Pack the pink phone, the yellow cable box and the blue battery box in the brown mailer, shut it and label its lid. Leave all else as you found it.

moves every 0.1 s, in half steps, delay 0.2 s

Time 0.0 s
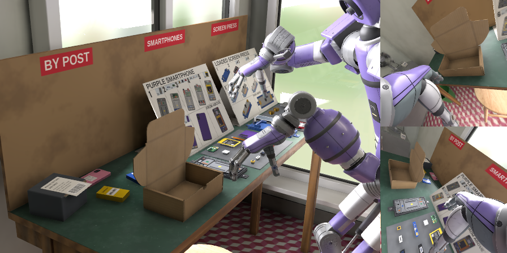C520 R555609636500600500400500491096t515488623i521606624m504606625r487607622e596592706 L546632526500600500600500509096t515512623i521394624m504394625r487393622e627628510

hold
L506494495
L519484488
L537466476
L555446463
L567434453e537458434
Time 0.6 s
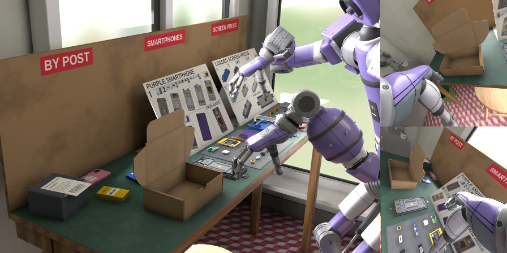C520 R555609636500600500400500491096t515488623i521606624m504606625r487607622e596592706 L550628524500600500600500509096t515512623i521394624m504394625r487393622e629627507

L572432452e553434411
L561442461e553430419
L542460473e541446446
L522478486e524468469
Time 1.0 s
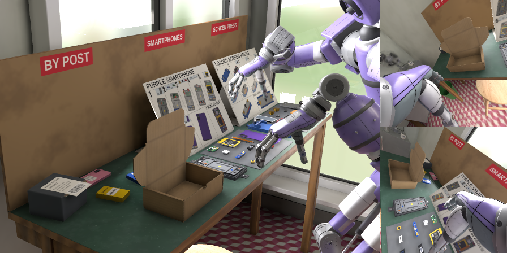C520 R555609636500600500400500491096t515488623i521606624m504606625r487607622e596592706 L562616515499600500600501509096t515512623i521394624m504394625r487393622e636619496

L508492494e509486485
Le502496496
hold
hold
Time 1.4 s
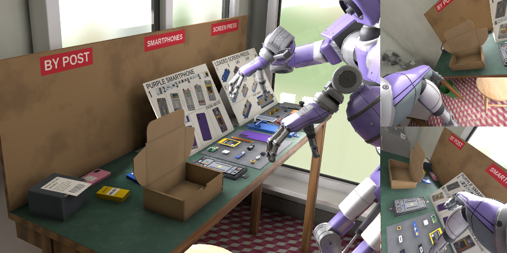C520 R555609636500600500400500491096t515488623i521606624m504606625r487607622e596592706 L567612513500600500600500509096t515512623i521394624m504394625r487393622e642612488

hold
R503504498499500498500
R505508494494498495500
R509510488490496493500e510500507
R513514485487496490500e513494513
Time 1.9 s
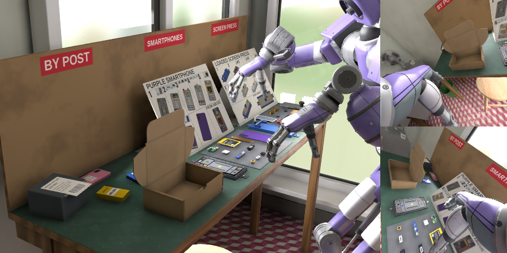C520 R555610636500600499400500491096t515488623i521606624m504606625r487607622e596592706 L567612513500600500600500509096t515512623i521394624m504394625r487393622e642612488

R520518480482496486500e515494513
R526518475475496481500e521496514
R531516471472498476500e523496517
R536514465466500473500e523492517
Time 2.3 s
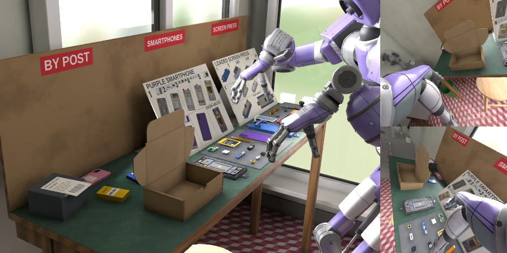C520 R558613632508599490401507487096t515488623i521606624m504606625r487607622e599592708 L567612513500600500600500509096t515512623i521394624m504394625r487393622e642612488

R540508457460502470500e526494518
R545498450451508462500e529496518
R545482447446514456500e529494518
R546464442439520446500e528492516
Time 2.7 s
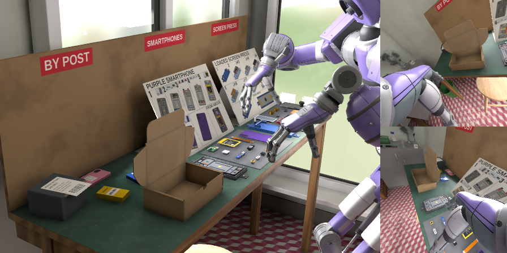C520 R567615623527590466404523483096t515488623i521606624m504606625r487607622e604591711 L567612513500600500600500509096t515512623i521394624m504394625r487393622e642612488

R539444440433528438500e527492515
R527426444428534429500e527494515
R509410456428538422500e524492515
R485400471426544413500e524490515
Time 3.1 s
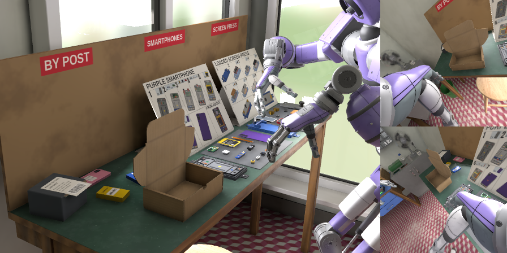C520 R577606610547551428415550480096t515488623i521606624m504606625r487607622e609590715 L567612513500600500600500509096t515512623i521394624m504394625r487393622e642611488

R459398489424550404500e524490512
R435406510426552400500e523492510
R412418530426552393500e520492510
R397434546422552386500
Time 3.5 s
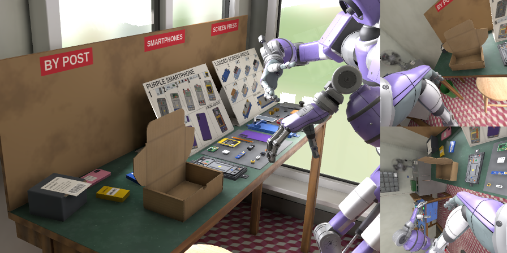C520 R571580603521469407455581463096t515488623i521606624m504606625r487607622e616587718 L567612513500600500600500509096t515512623i521394624m504394625r487393622e642612488

R391452561416548378500
R397472566412540376500
R406492565405532373500
R421510558402526376500
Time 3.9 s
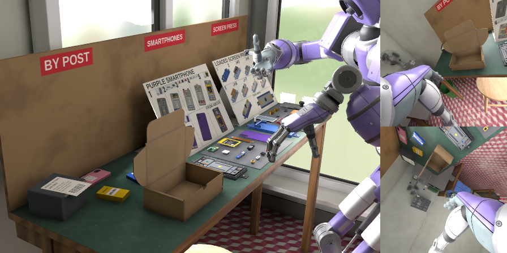C520 R547566615446437444503565424096t515488623i521606624m504606625r487607622e618587719 L567612513500600500600500509096t515512623i521394624m504394625r487393622e642612488

R438530550402522379500
R453546541403520383500e494522489
R468558530402522386500e491522489
R483564521409526391500e487520487
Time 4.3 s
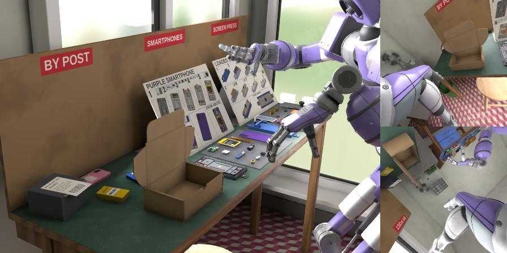C520 R529572629401490489512486402096t515488623i521606624m504606625r487607622e617592717 L567612513500600500600500509096t515512623i521394624m504394625r487393622e642612488

R497568510420530400500e481518485
R510560500440530415500e473512485
R518554497458530426500e468508484
R526548498471530436500e468502484
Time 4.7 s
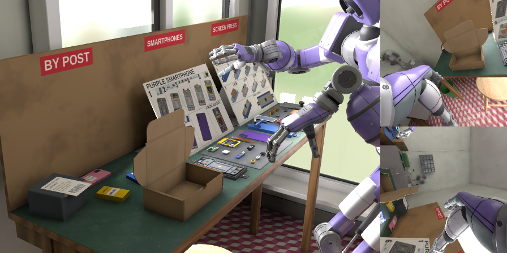C520 R527587633415553493469440427096t515488623i521606624m504606625r487607622e615595714 L567612513500600500600500509096t515512623i521394624m504394625r487393622e642611488

R533542497479528443500e468498484
R539538498485528448500e469496486
R540534500491526452500e469496486
R540528502494524459500e472496486
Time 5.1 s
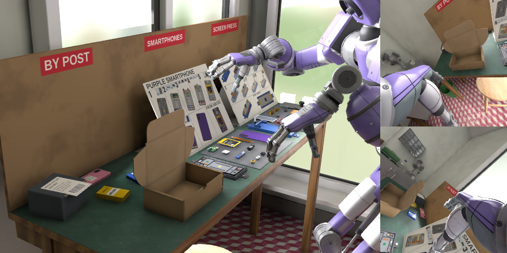C520 R533598632448585490427450453096t515488623i521606624m504606625r487607622e608596711 L567612513500600500600500509096t515512623i521394624m504394625r487393622e642612488

R539526505496524462500e475496487
R539520508500522467500e476496485
R536516508504520472500e477492490
R535514509505518476500e480492490
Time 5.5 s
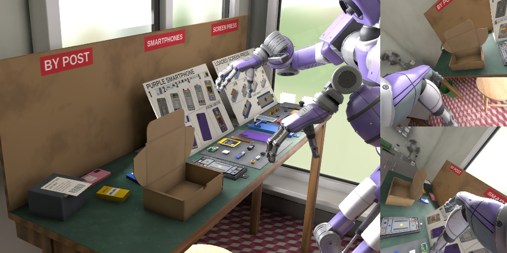C520 R543606632476597492408474472096t515488623i521606624m504606625r487607622e602595708 L567612513500600500600500509096t515512623i521394624m504394625r487393622e642612488

R530508510504516479500e483492491
R523506510505512484500e484494492
R517504509506510488500e487496493
R515504506504508492500e491498495
